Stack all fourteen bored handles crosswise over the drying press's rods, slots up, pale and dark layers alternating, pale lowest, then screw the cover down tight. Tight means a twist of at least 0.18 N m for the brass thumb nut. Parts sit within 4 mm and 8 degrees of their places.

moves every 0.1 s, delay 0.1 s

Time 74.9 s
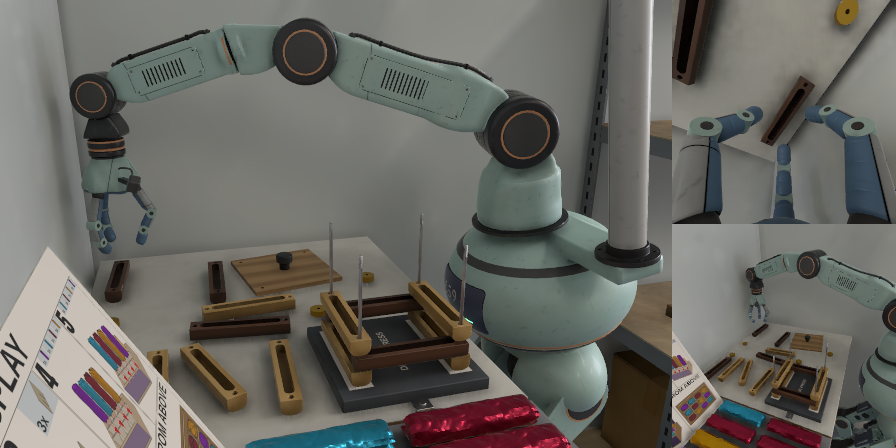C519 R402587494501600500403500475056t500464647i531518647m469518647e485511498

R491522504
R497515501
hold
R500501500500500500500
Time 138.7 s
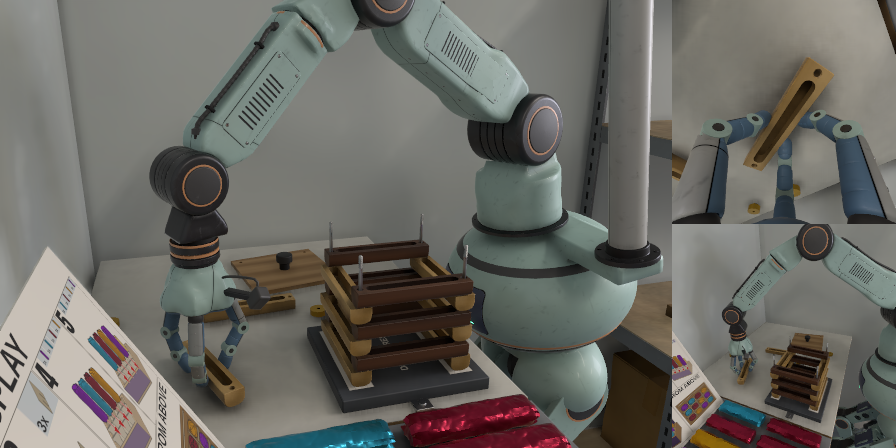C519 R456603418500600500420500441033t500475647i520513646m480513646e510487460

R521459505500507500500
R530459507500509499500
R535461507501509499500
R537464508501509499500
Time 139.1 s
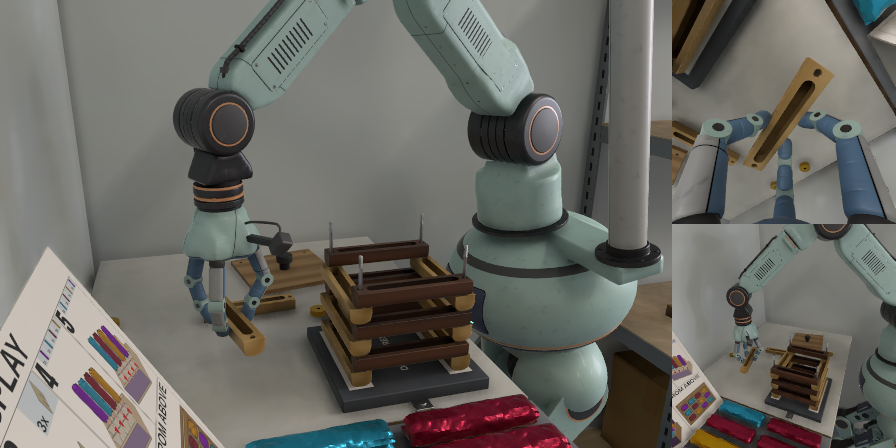C519 R464587420500600500415499448033t500475646i520513646m480513646e519474465

R537464508500509500500
R537463508500509500500
R537463508501508499500
R535465508501508499500
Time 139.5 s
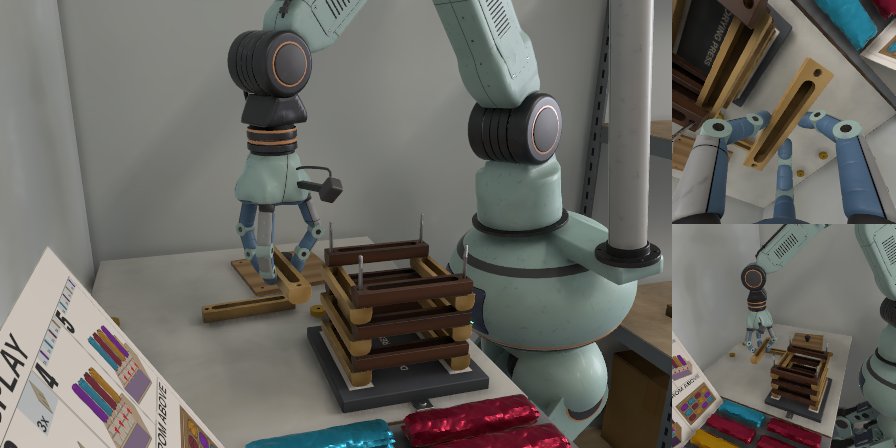C519 R480571424499600500409499460033t500475646i520513646m480513646e533461474

R534466507500508499500
R527473505500507499500
R517483503500505499500
R508492501
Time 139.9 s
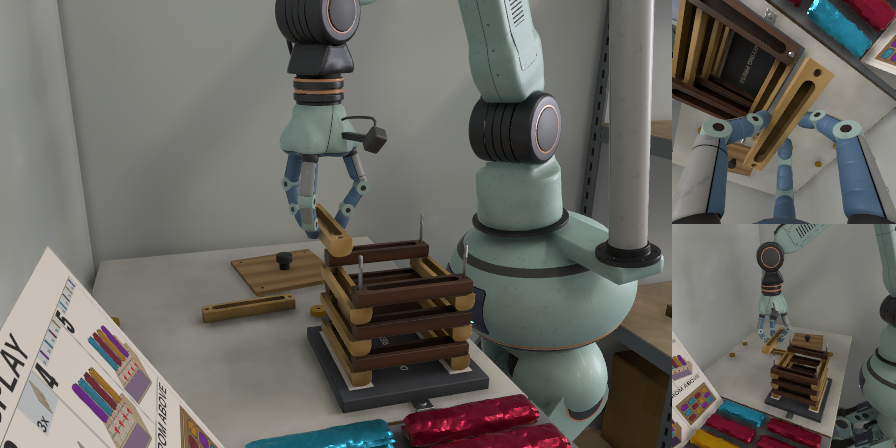C519 R495557427499600500404499471033t500475646i520513646m480513646e546453483

hold
R500500500
hold
R501500500
R505502501
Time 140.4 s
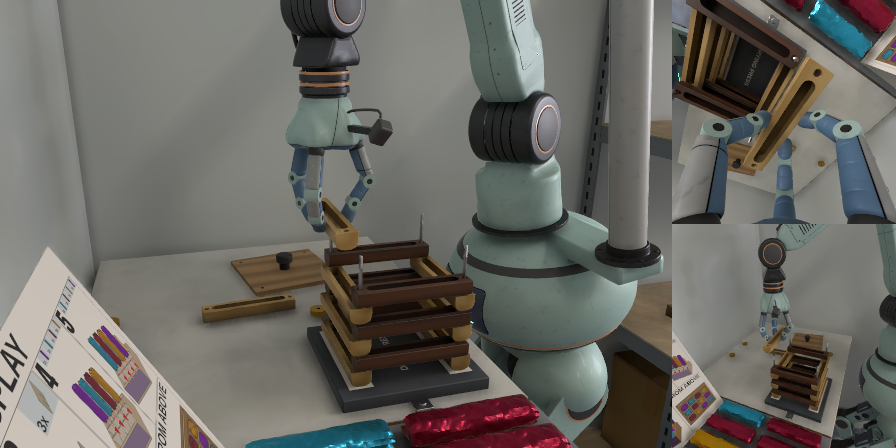C519 R497555427500600500404500472033t500475646i520513646m480513646e547452485

R509503503500500501500
R510503503499500502500
R509503502
R505503501
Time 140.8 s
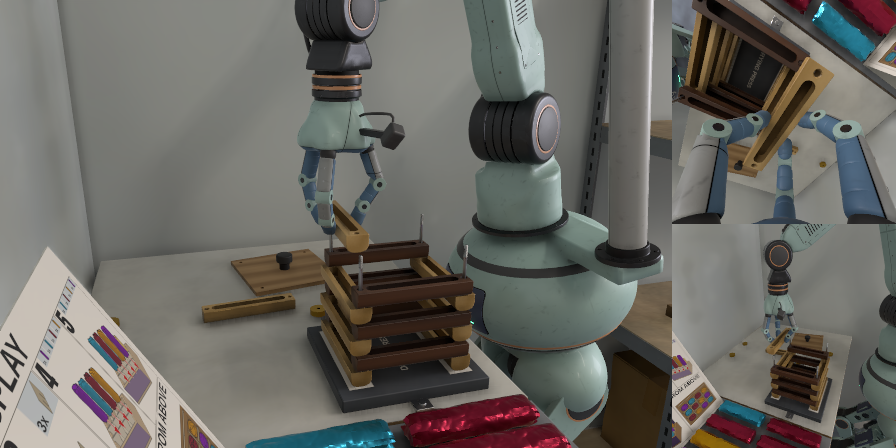C519 R500556428498600499404498472033t500475646i520513646m480513646e549451486

R501504500500499500500
R500505500
R500505500
R500506500
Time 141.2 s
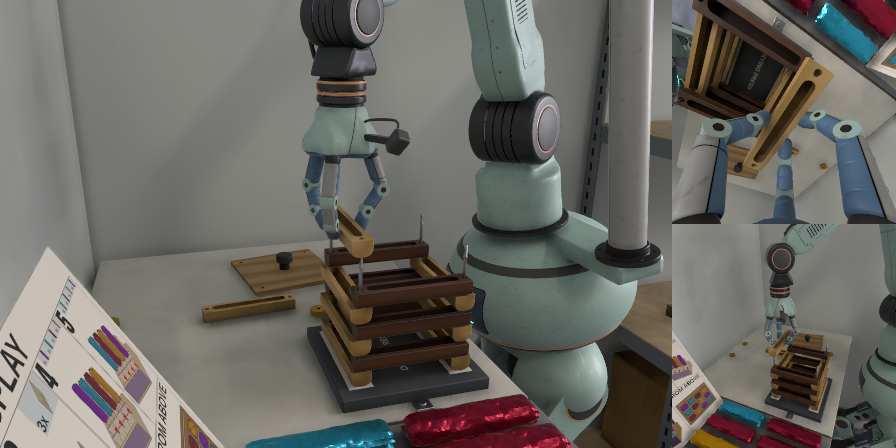C519 R501558428498600499404498471033t500475646i520513646m480513646e549451486

R500508500
R500511500
R500514501
R500516501
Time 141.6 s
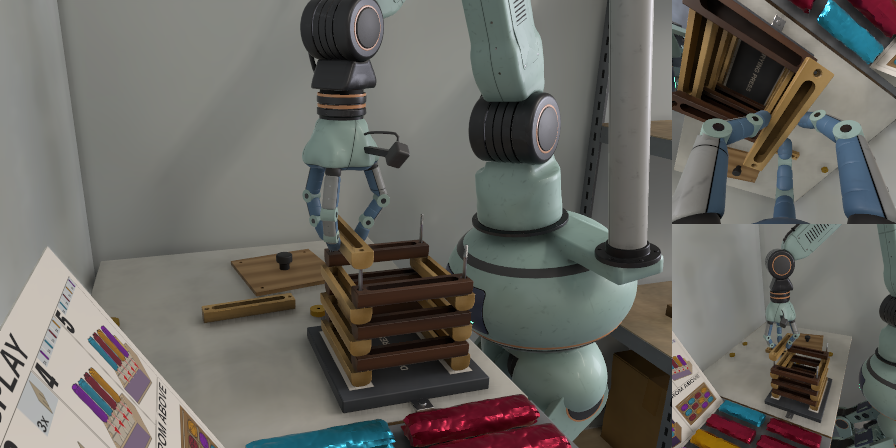C519 R501563428498600499404498471033t500475646i520513646m480513646e548451485

R500517500
R500513500
R500508500
hold
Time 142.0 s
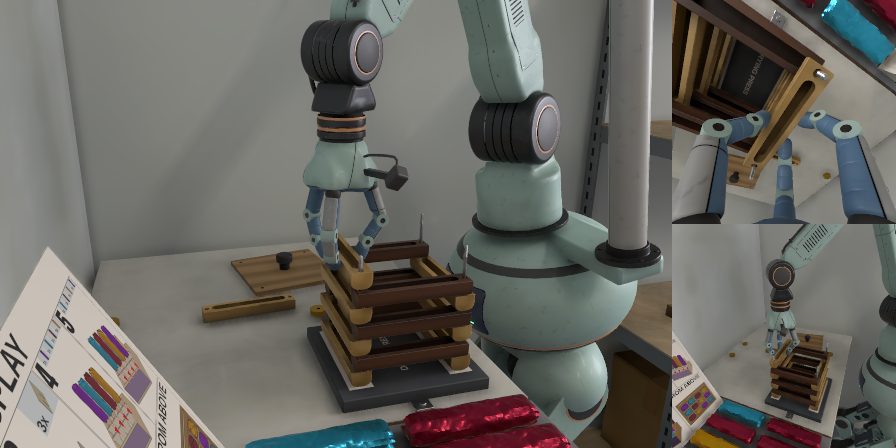C519 R501568429498600499404498471033t500475646i520513646m480513646e546453482

hold
Rt500502500i501499500m499499500
Rt500501500
Rt500499500i501500500m499500500
R500499500t500498499i503501500m497501500
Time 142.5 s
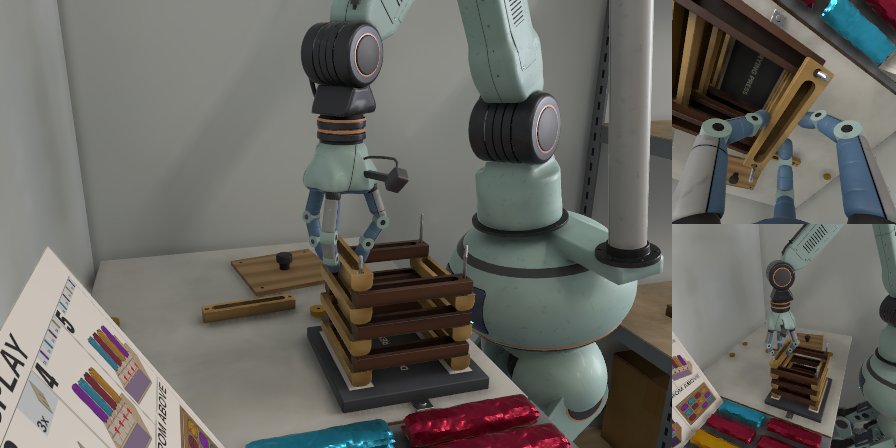C519 R501569428498600499404498471035t500474647i521514646m479514646e545453482

R500487500500499500500t500496499i505502500m495502500
R498474502500495500500t500491499i511504500m490504500
R488470513500485500500t500492500i509503500
R477472525500475500500t500495500i506502500m494502500
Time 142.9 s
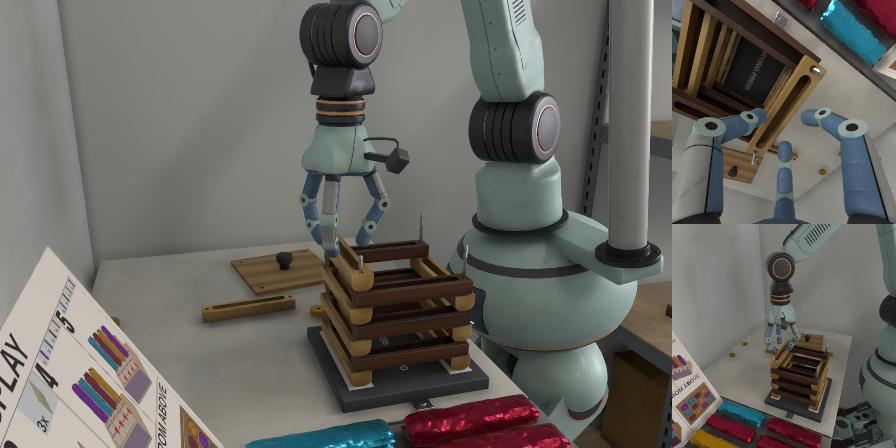C519 R500562429498600499406498465048t500467646i527517646m473517646e547452484

R468483533501471500500
R465496537501471500500
R463502539501470500500
R463503540501470500500
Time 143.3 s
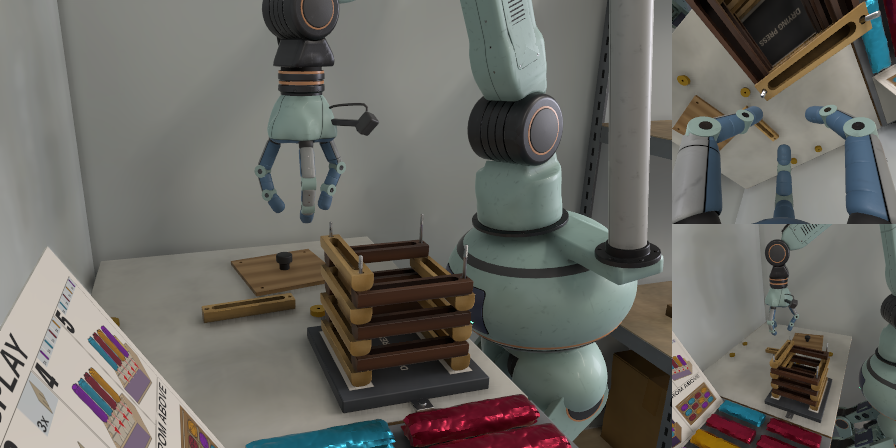C519 R486556444499600499429498430055t500464646i531518647m469518646e548451489

R463507540501470500500
R463513539501470500500
R467524535501470500500
R473535529501470501500
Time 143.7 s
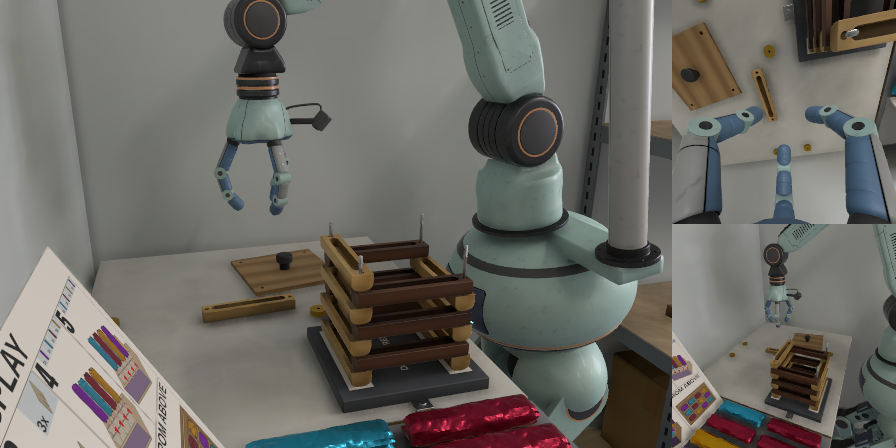C519 R470560461500600499466499406055t500464646i531518647m469518646e540453490

R482545520500470501500
R491550510500470500500
R497553504501470500500
R499551501501473501500
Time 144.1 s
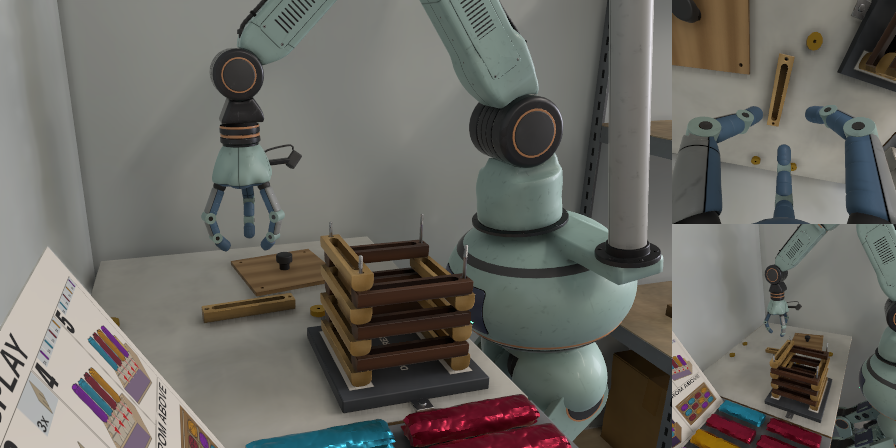C519 R463580468501600499511499401055t500464646i531518647m469518646e527460489

R501539500500481501500
R501526500500490500500
R501513500500496500500
hold
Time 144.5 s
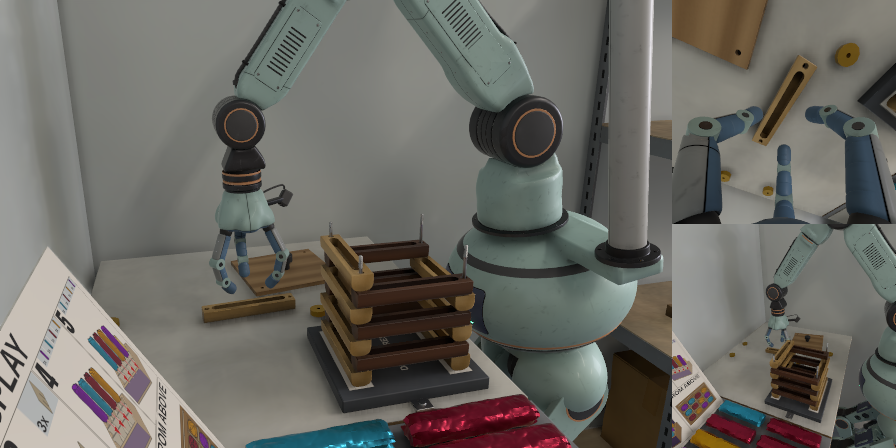C519 R463595468500600500535500406055t500464646i531518647m469518646e518467486

R500500500
hold
R500501500
R500508500
R500515500
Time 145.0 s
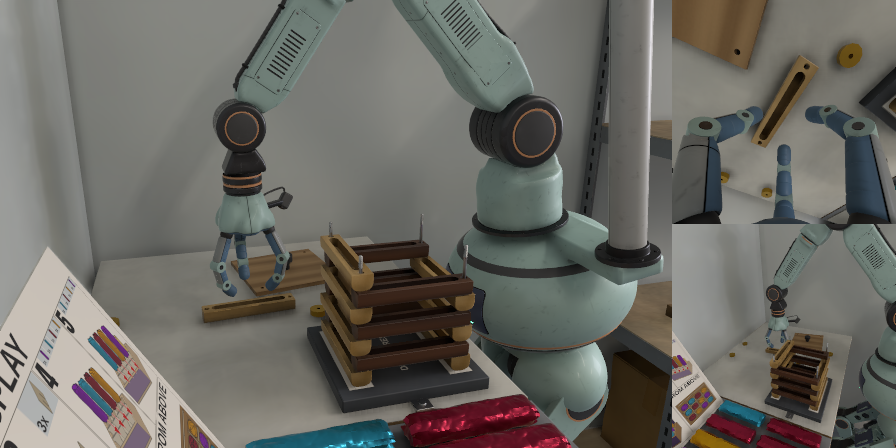C519 R463596468500600500535500406055t500464646i531518647m469518646e517468485

R500519500
R500520500
R500516500
R500511500
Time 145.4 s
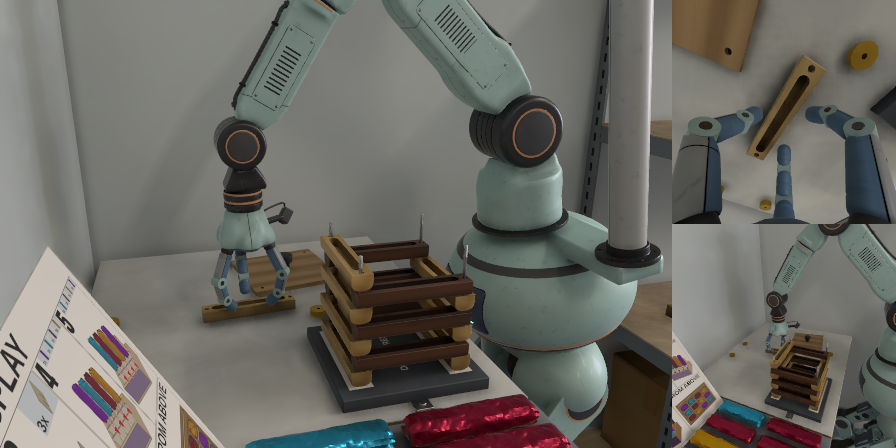C519 R463602468500600500535500406055t500464646i531518647m469518646e513472484

R500505500
hold
hold
Rt500513500i490494500m510494500
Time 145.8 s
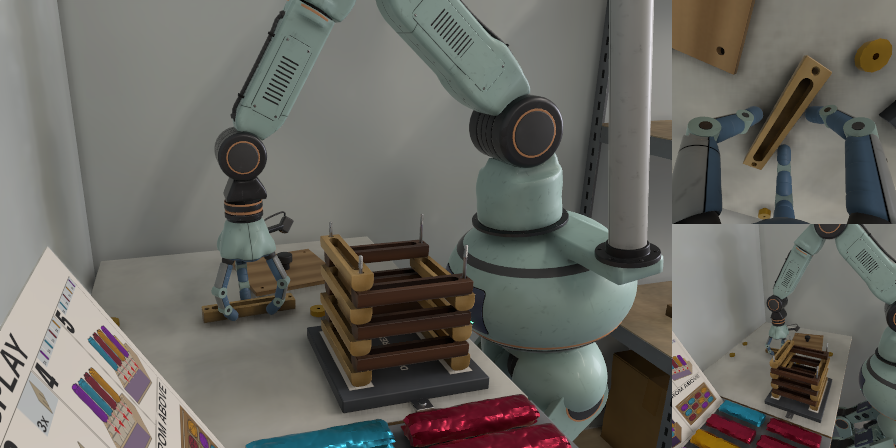C519 R463606468500600500535500406055t500464646i531518647m469518646e511473484

hold
hold
Rt500507500m505497500
Rt500510499i495496499m506495499
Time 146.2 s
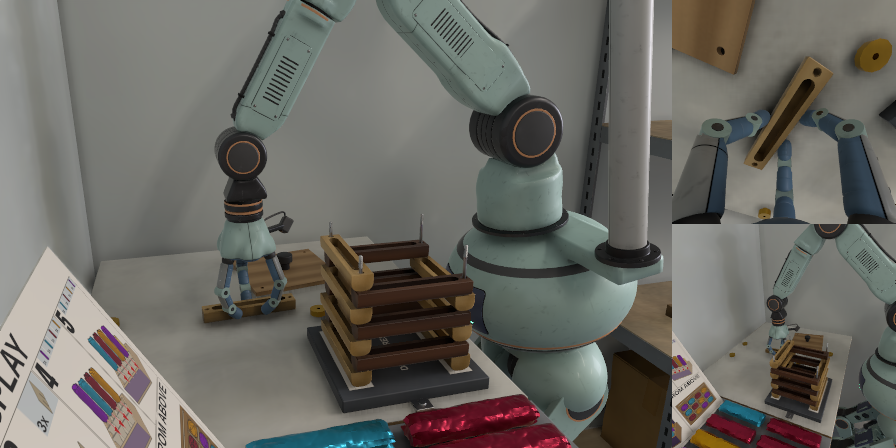C519 R463606468500600500535500406038t500474647i523514647m477514647e511473484

Rt500513498i494494499m506494499
Rt500514497i493491498m507491498
Rt500515495i493489497m506489497
Rt500516492i493486495m506487495
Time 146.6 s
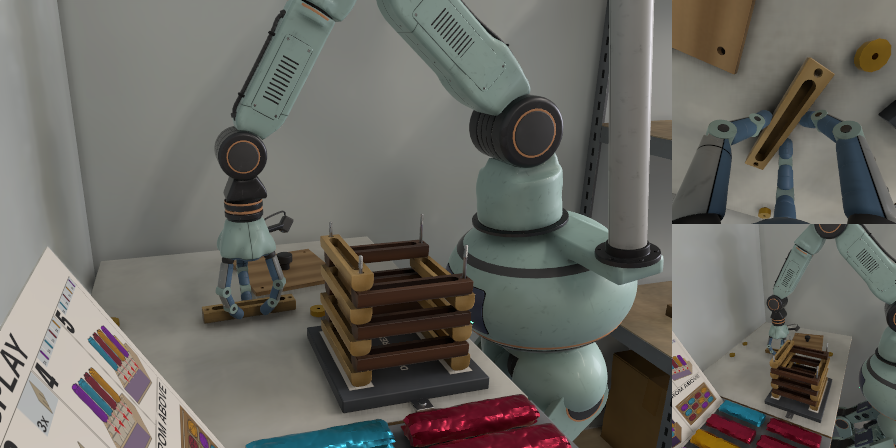C519 R463606468500600500535500406034t500476649i521515648m479515648e511473484

Rt500515491i494485494m504486495
hold
hold
R500487500
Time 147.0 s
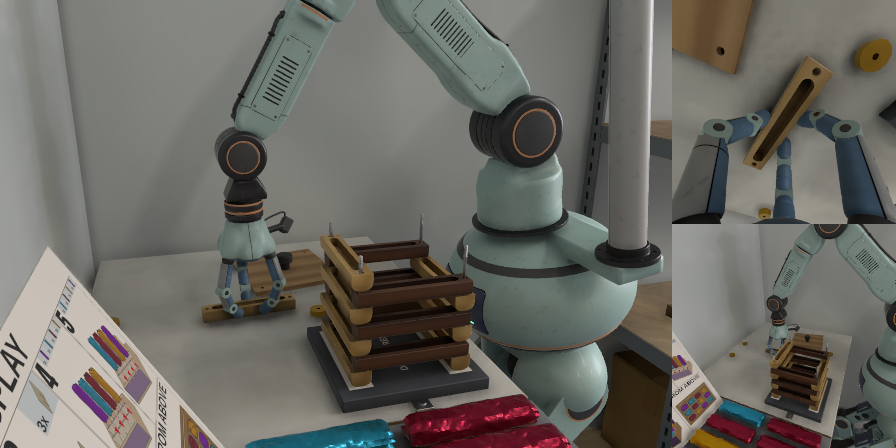C519 R463606468500600500535500406034t500474647i521512646m479512647e511473484

R500473500
R500460500
R500453500
R500448499500502500500
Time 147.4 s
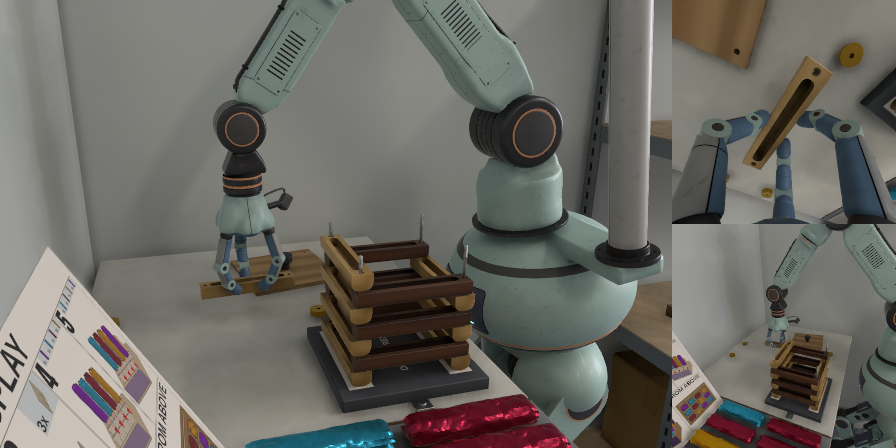C519 R463593468500600500535500406034t500473647i520512646m479512647e517468485

R501449499500506500500
R506450496500516500500
R514453493500524500500
R525461488501528499500
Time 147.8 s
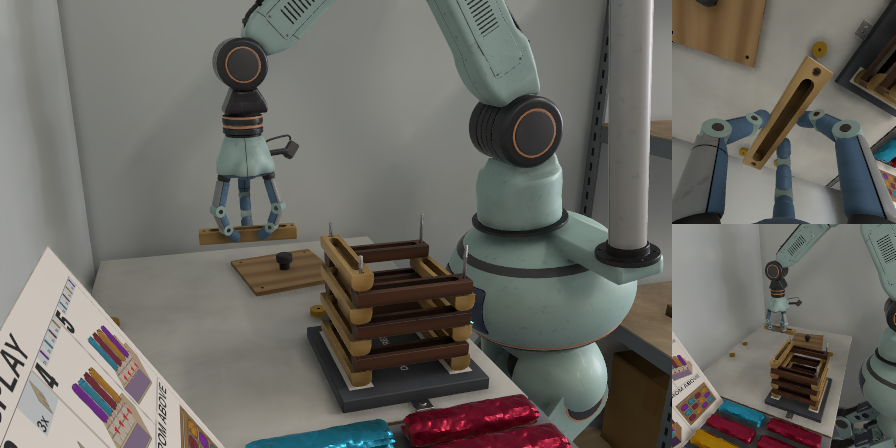C519 R465571467499600500519500402034t500473647i520512646m479512647e530458489

R535469483501529499500
R541479480500529500500
R545487478500529500500
R546493478500529499500
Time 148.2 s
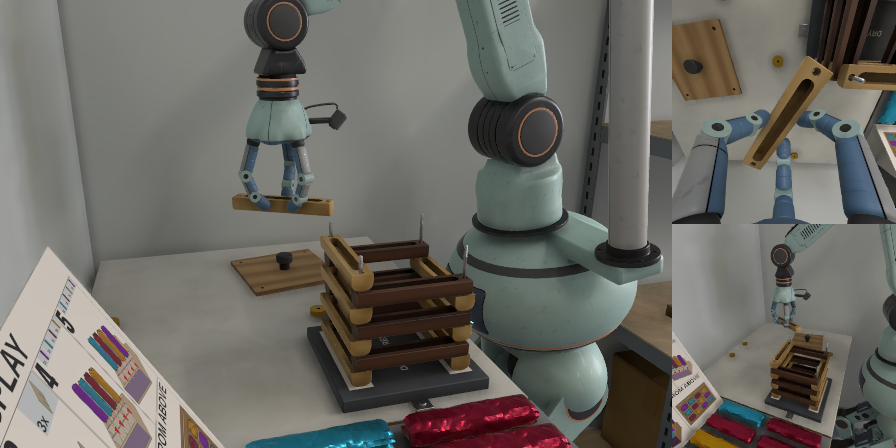C519 R478559461499600500481500402034t500473647i520512646m479512647e546451492

R547496477500529499500
R547498477500529499500
R546498477500529499500
R547498477500529500500
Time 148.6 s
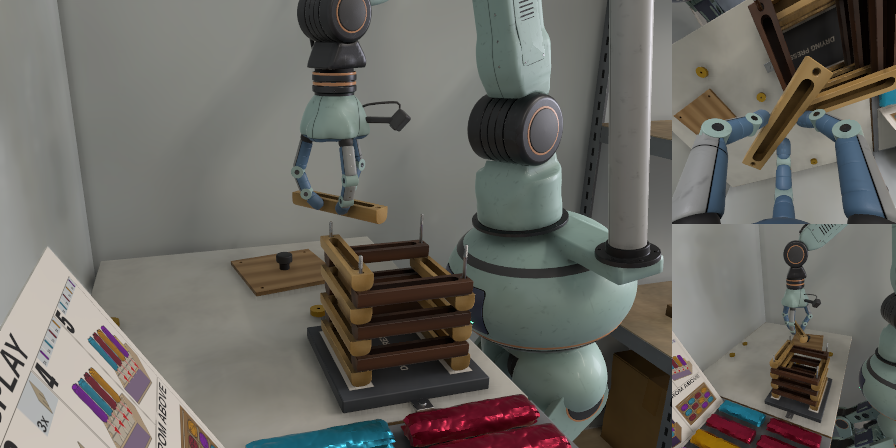C519 R501557450500600501437500422034t500473647i520512646m479512647e557448496

R547498478499528500500
R546497478499528499500
R542498479500527499500
R533499483500521499500
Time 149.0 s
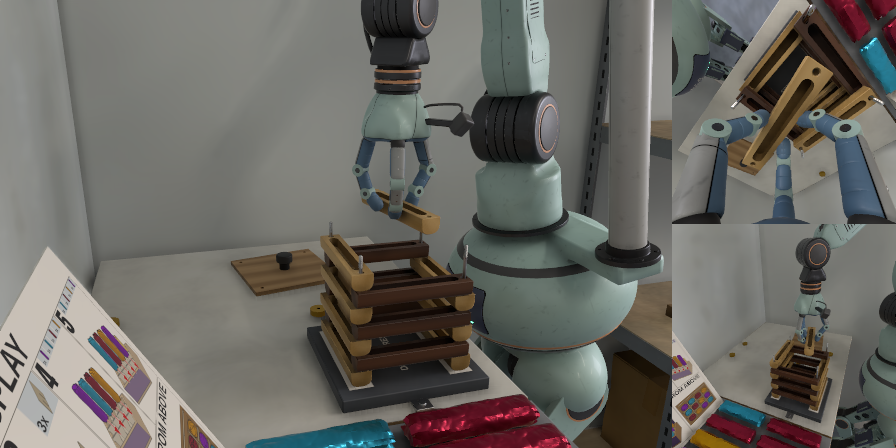C519 R519556442499600500413499451033t500473647i520512646m479512647e563447501

R523499489499514499500
R512499494499507499500
R503500498
hold
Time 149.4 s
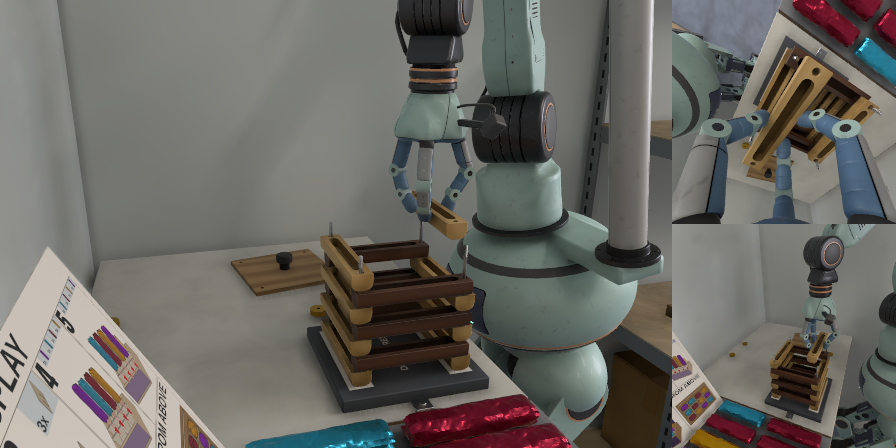C519 R530555437500600500404500472033t500473647i520512646m479512647e563447503

hold
R505502501
R509503502500499499500
R509503502
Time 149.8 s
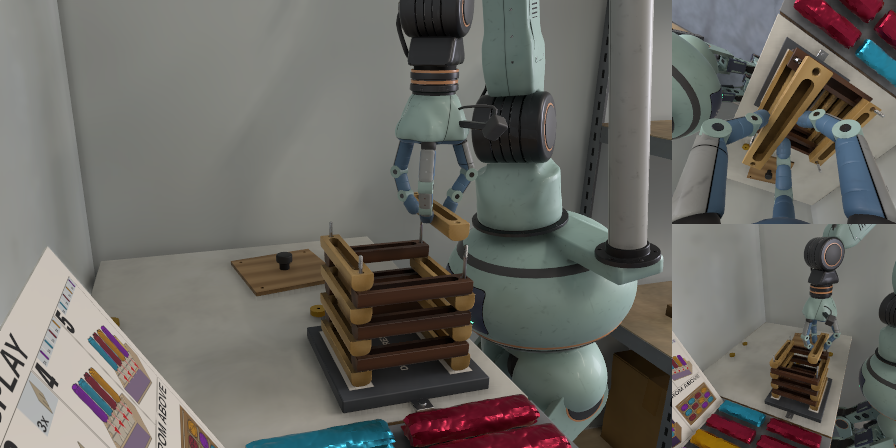C519 R531556437500600500404500472033t500473647i520512646m479512647e563447503

R507503502499499500500
R504503501
R502504501
R500505500
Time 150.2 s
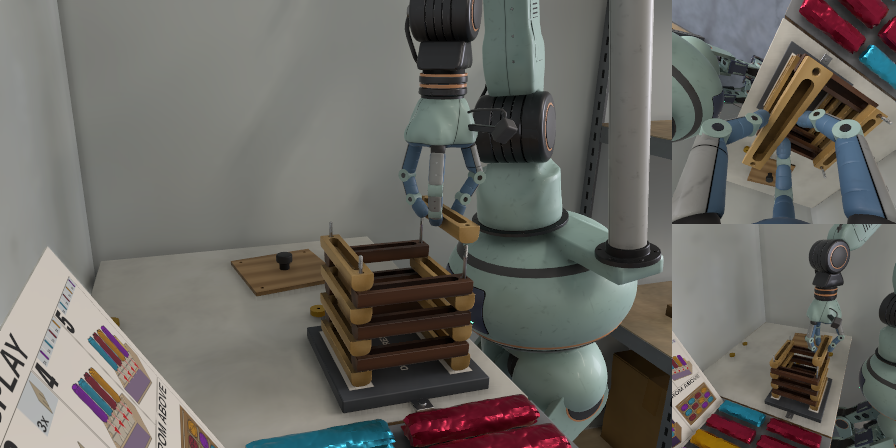C519 R534557438500600499404500471033t500473647i520512646m479512647e564446504

R499505500
R500506500
R500508500
R500511500
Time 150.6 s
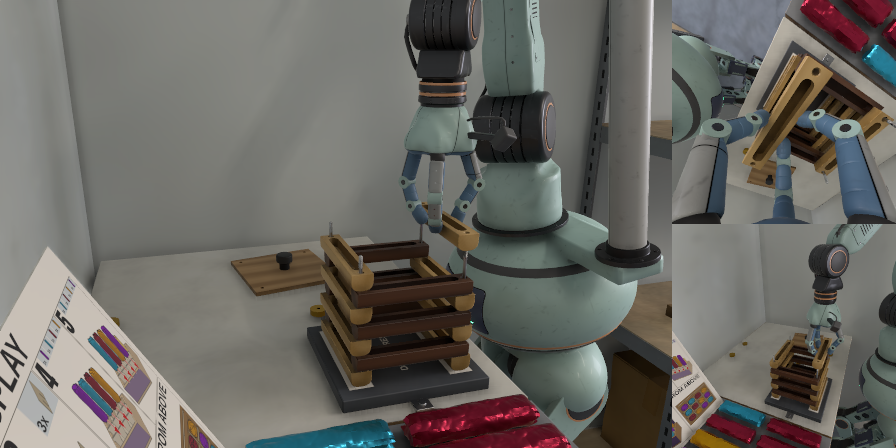C519 R534560438501600499404500471033t500473647i520512646m479512647e563447503

R500514500
R500516500
R500517500
R500513500
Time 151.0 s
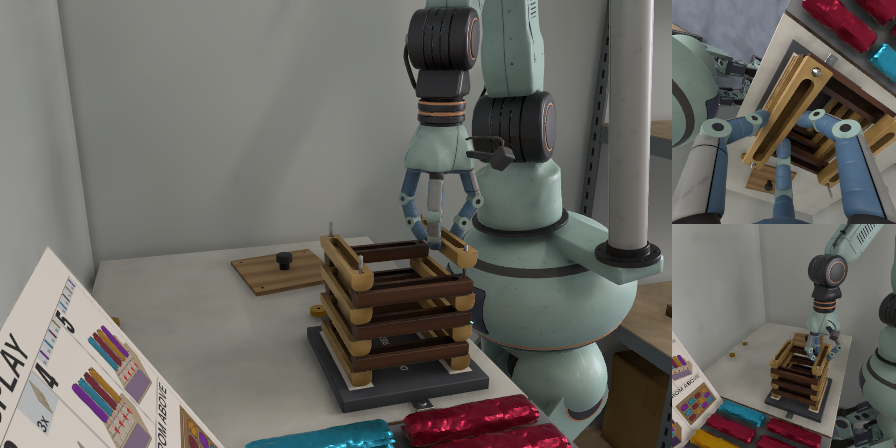C519 R533565438501600499404501471033t500473647i520512646m479512647e561447499

R500508500
hold
hold
Rt500503499i501500500m500501500
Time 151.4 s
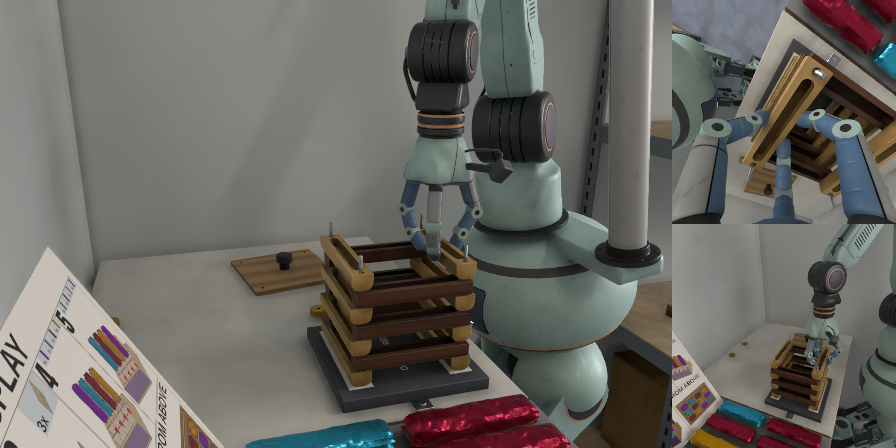C519 R533569438501600499404500471033t500473647i520512646m479512647e559447497

Rt500501500i501500500m500501500
Rt500499500i501500500m499500500
R500499500t500497500i502500500m497500500
R500487500t500495500i504501500m495501500
R499473502t500491499i510505500m489505500
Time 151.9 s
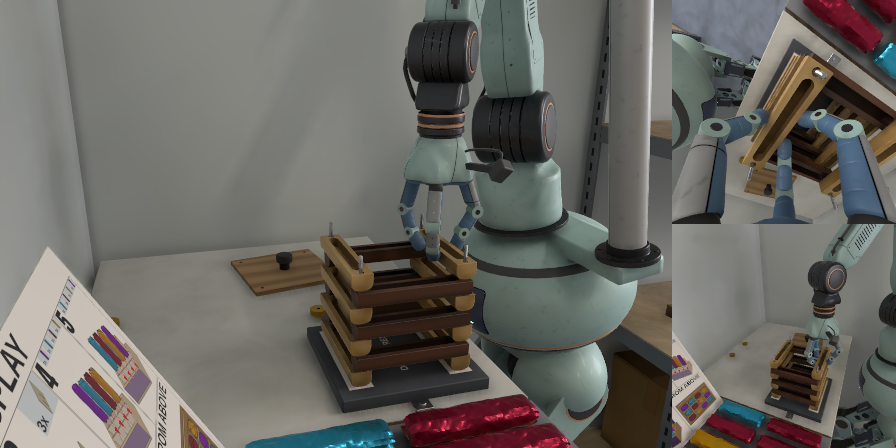C519 R533569438501600499404500471037t500471647i521513646m478513647e559447497

R493464510500499500500t500493499m492505500
R485463520500498500500t500497499i506503500
R477480531500498500500m499501500
R471499539501498500500
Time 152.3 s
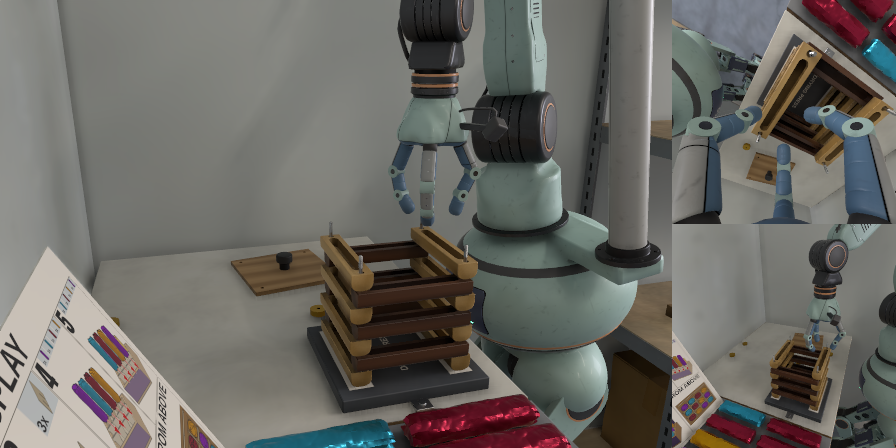C519 R530555443501600499405500469055t500463647i530518646m469518647e566446507

R469514541501498500500
R469521542501498500500
R470523541501498501500
R470523541501498501500
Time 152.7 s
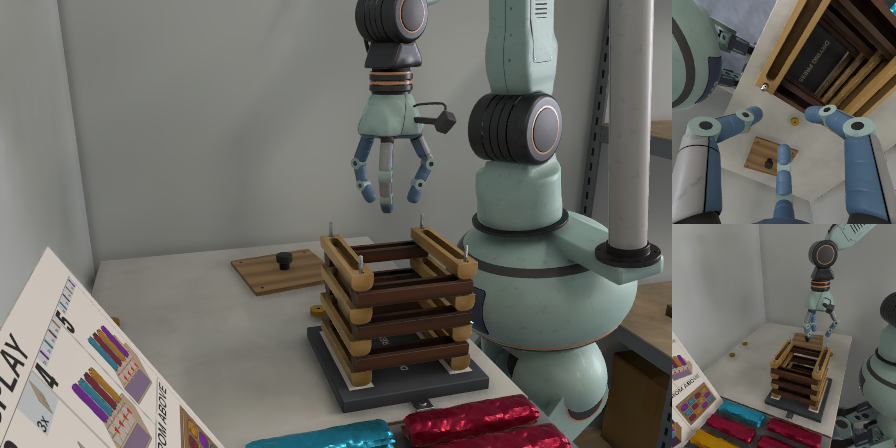C519 R517559460501600499406501466055t500464646i531518647m469518647e570446506

R470524541501498501500
R469524542501498501500
R469524542501498501500
R470523541501498501500
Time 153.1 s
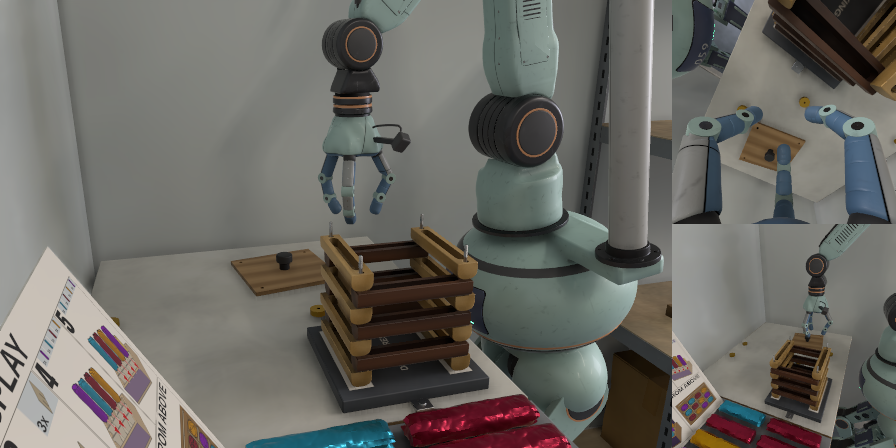C519 R503568477501600499407501463055t500464646i531518647m469518647e563447499

R470524541501498501500
R470524541501498501500
R469524542501498501500
R469524542501498501500
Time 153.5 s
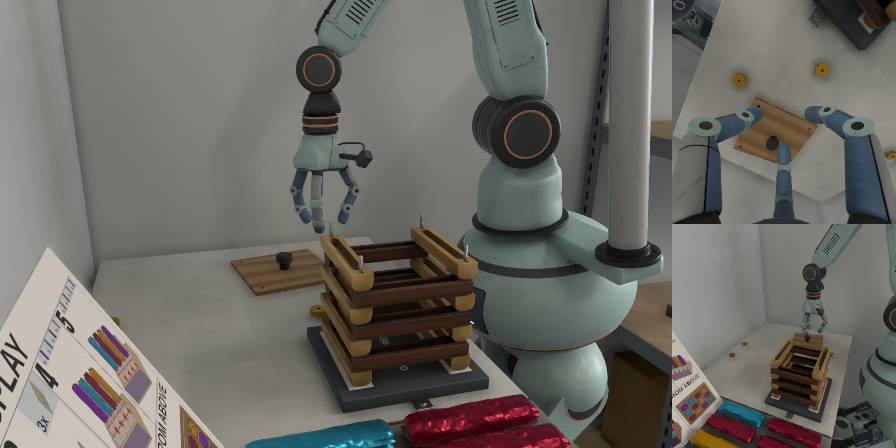C519 R492577492501600499408500461055t500464646i531518647m469518647e547450498

R470523540501498501500
R472523538501498501500
R480521527
R490518515
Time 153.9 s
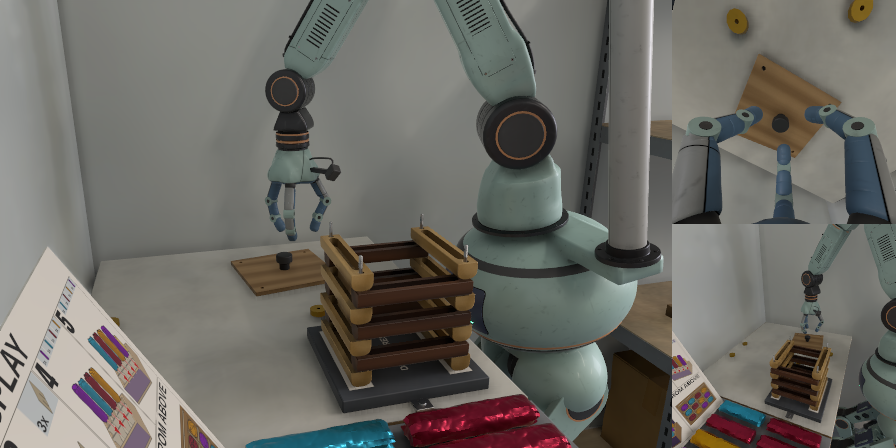C519 R477588512500600499410500457055t500464646i531518647m469518647e530457503

R497510506
hold
R500501500
hold
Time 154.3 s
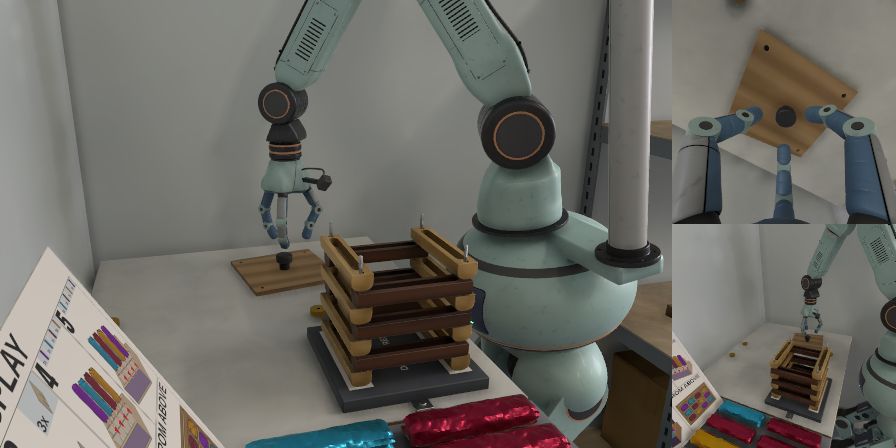C519 R474592516500600500410500457055t500464646i531518647m469518647e525460504

hold
hold
R496505501500499500500
R492510502
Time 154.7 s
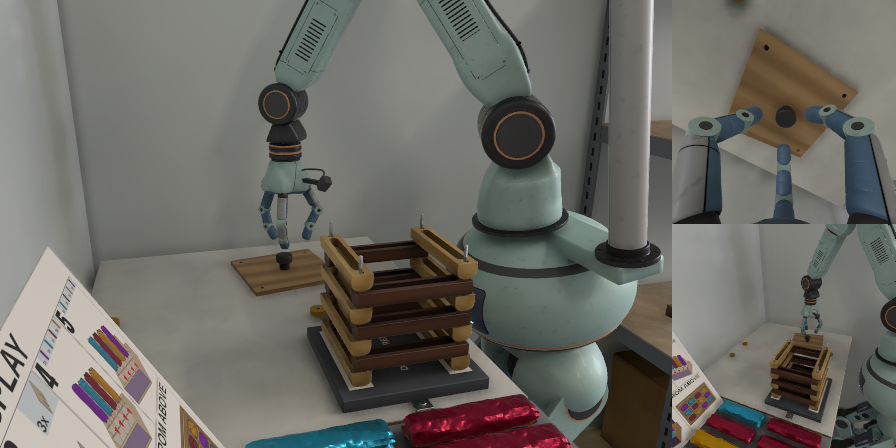C519 R474593516500600500410500457055t500464646i531518647m469518647e525460504

R493514502
R497515501
R499516501500499500500
R500515500
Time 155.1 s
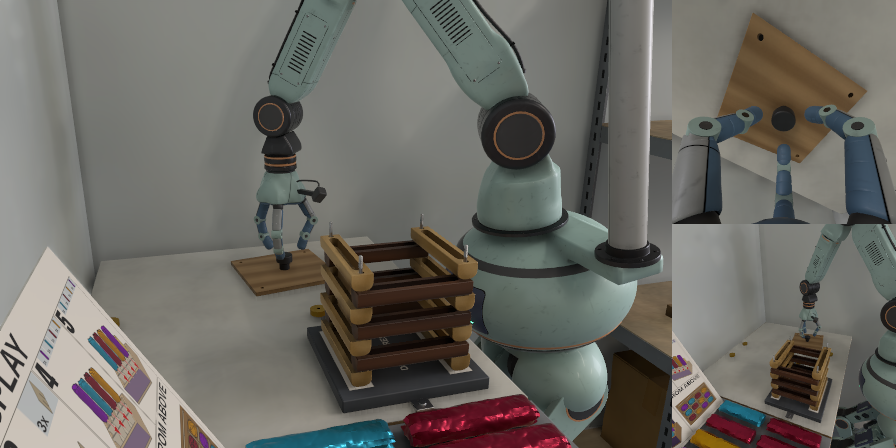C519 R472599516500600500410500456055t500464646i531518647m469518647e520464505

R500511500
R500507500
hold
R500501500
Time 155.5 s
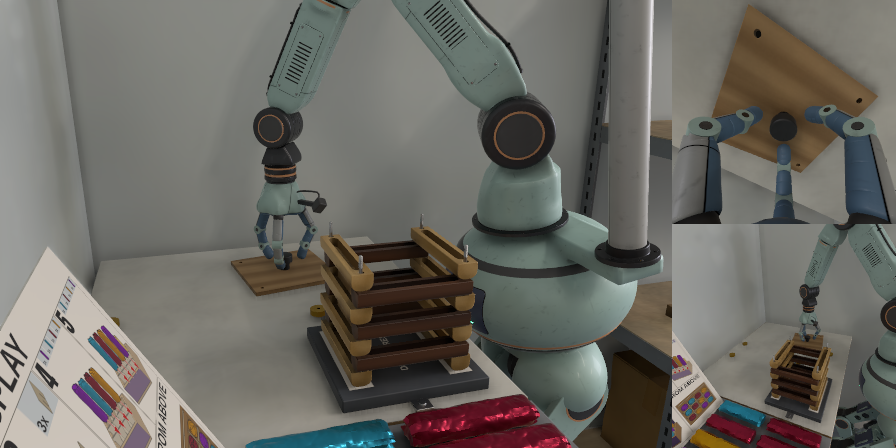C519 R472603516500600500410500456055t500464646i531518647m469518647e516466506

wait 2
Rt500514501i491495501m509495501
hold
Rt500515500i491495501m510495500
Ri491495499m509495499
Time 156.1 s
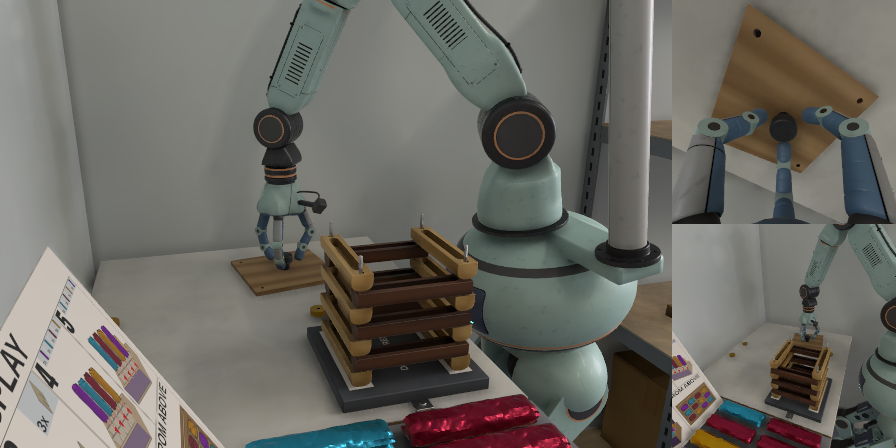C519 R472603516500600500410500456041t500474647i526515647m474515648e516467506

Rt500506499
Rt500506498
Rt500507498i493496499m506496499
Rt500507497i490495497m508495497
Rt500507497i488493496m511493496
Ri486492494m513492494
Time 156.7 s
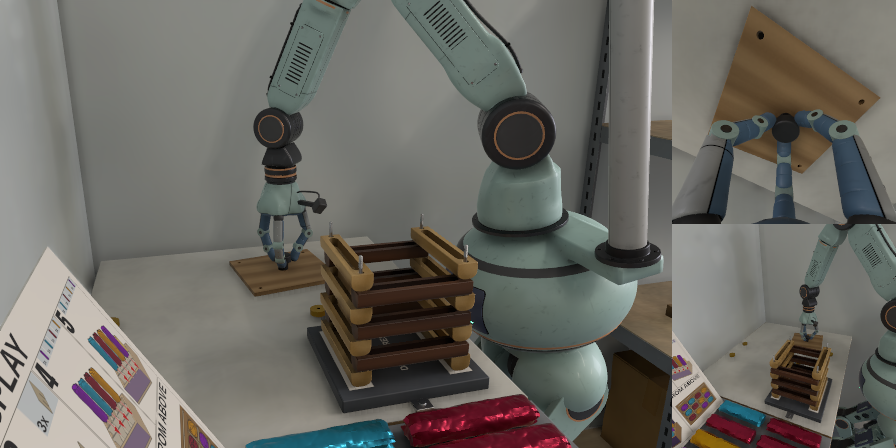C519 R472603516500600500410500456026t500481647i519511648m481511648e516467506

Rt500507496i485491492m515491492
Ri484491492m516491492
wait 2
R500486500
R500469500
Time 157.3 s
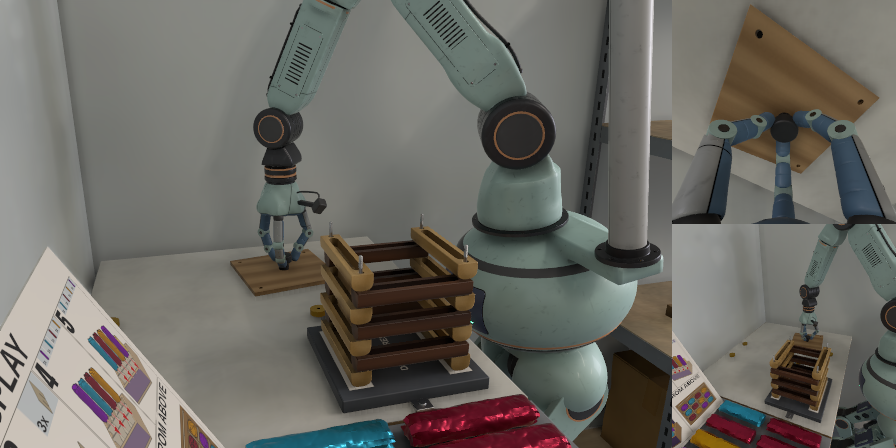C519 R471603516500600500410500456026t500479647i519510647m481509647e516467506

R500455500
R500447500
R499443500
R499443499
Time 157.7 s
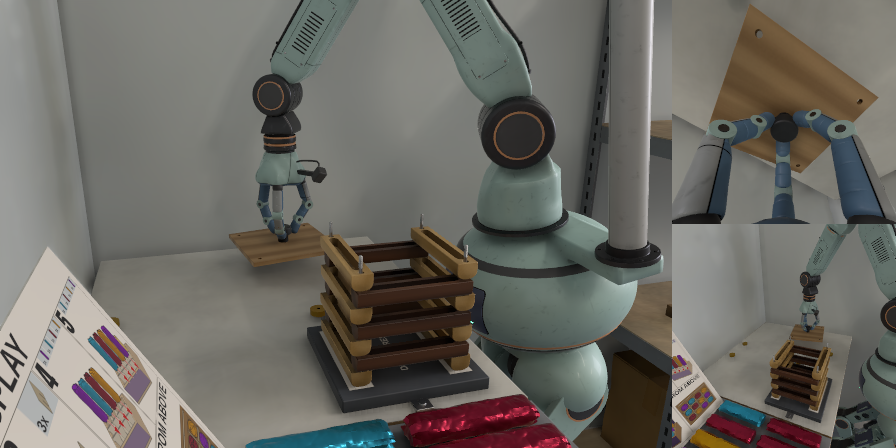C519 R472586516500600500410500456026t500479647i519510647m481509647e528458504

R501444497500494499500
R503446493500488500500
R508452481500483500500
R514461468500481499500
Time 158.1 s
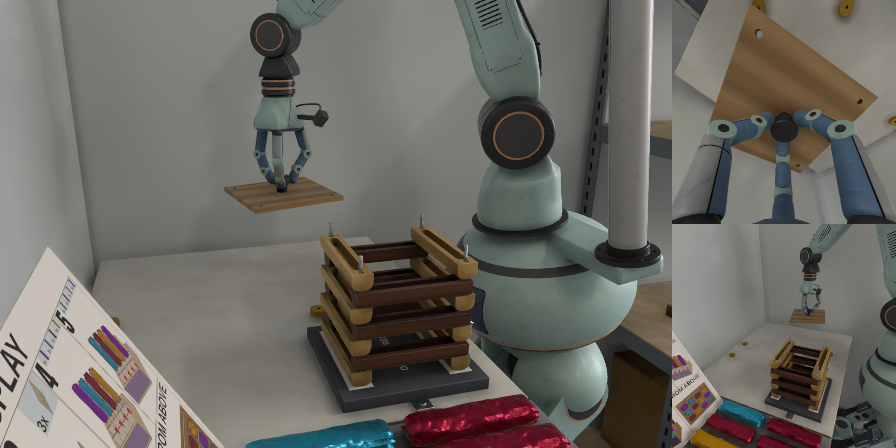C519 R472561515499600500415500448026t500479647i519510647m481509647e544451501

R518473457500479499500
R521487452500480500500
R523495449499479500500
R523500448499479499500
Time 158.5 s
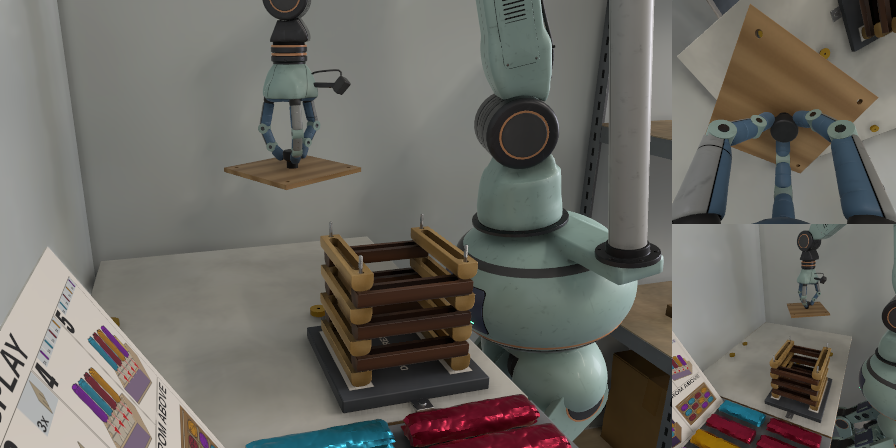C519 R480549498499600501433500426026t500479647i519510647m481509647e558447499

R522503448499480499500
R523503448499480499500
R523503448499480500500
R523503448499479500500
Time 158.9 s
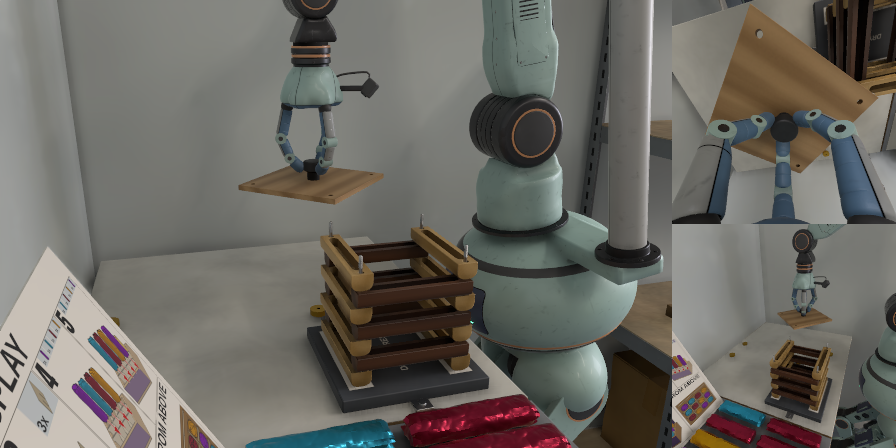C519 R489549478500600501456501410026t500479647i519510647m481509647e564446500

R523503447499479499500
R523503447499479499500
R523503447499480499500
R523503447499480499500
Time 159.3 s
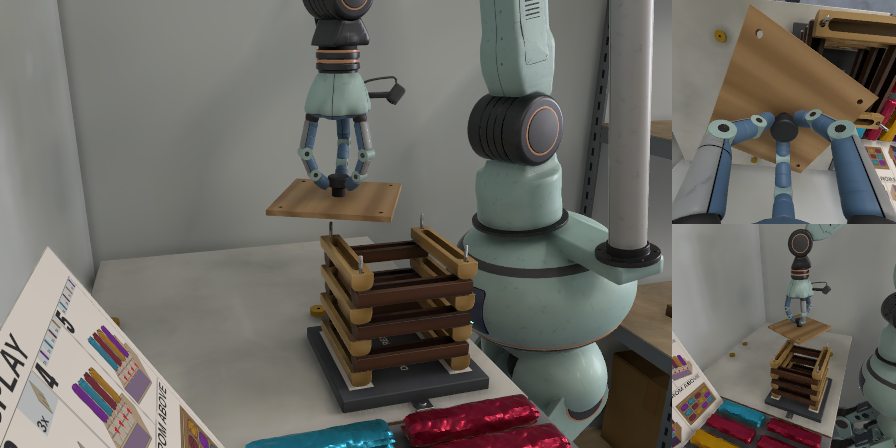C519 R501550454500600501489501401026t500479647i519510647m481509647e562447500

R523504447499479499500
R521503451499481500500
R517503461499485500500
R512502473499490499500
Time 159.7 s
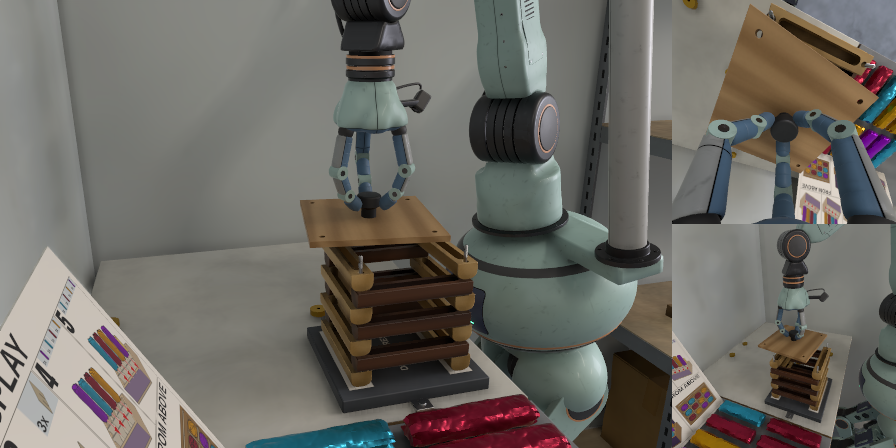C519 R510551434500600501515501401026t500479647i519510647m481509647e556448493

R506501485499494499500
hold
R500500500499500500500
hold
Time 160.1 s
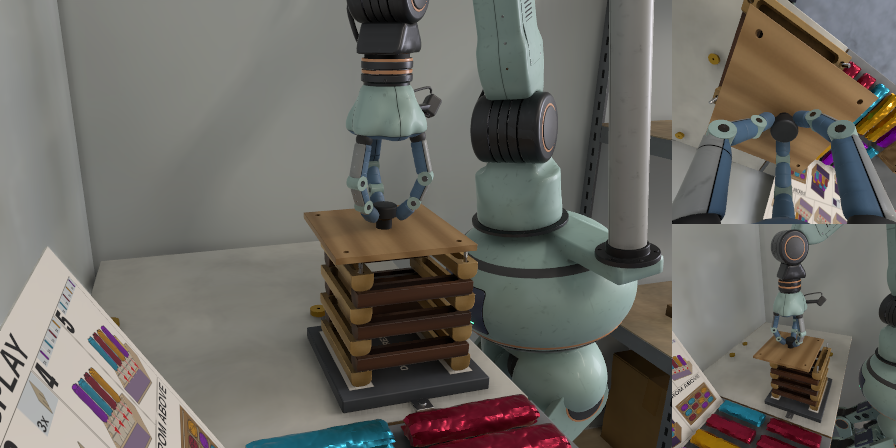C519 R515552424500600501529501404026t500479647i519510647m481509647e555449490

R500500501
R502501506
R506502512499500500500
R508502517499499500500
